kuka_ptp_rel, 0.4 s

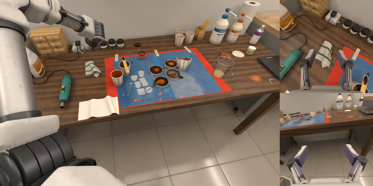R joints 112 43 96 86 -63 18, 597 -342 827, 65 73 -21, 73 -68 -11, 96. L joints 143 47 94 -106 -56 -64, 546 676 937, 18 69 -70, 97 -26 0, 63. Torso joints 578. Camera 119 43 1387, 54 36 -76, 56 -83 0

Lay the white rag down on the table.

R: PTP_REL {A1 0.00, A2 0.05, A3 0.01, A4 -0.04, A5 -0.01, A6 -0.01}
L: PTP_REL {A1 0.38, A2 -0.13, A3 0.21, A4 0.21, A5 -0.24, A6 -0.14}
